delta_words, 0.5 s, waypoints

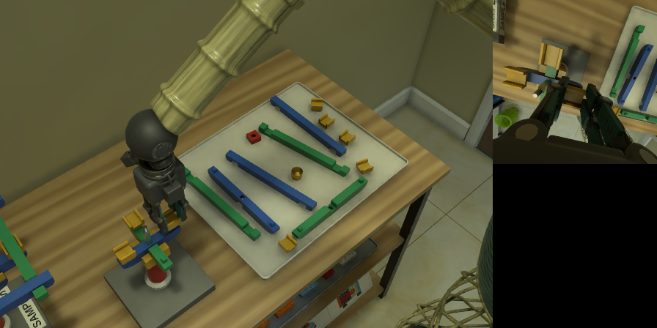R -159 916 619, 0 100 0, 77 0 64, 31. Base. Camera 1147, 0 78 63, 100 0 0

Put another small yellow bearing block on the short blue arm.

R down 12 away 1 tipaway 0 close 9 B500500500
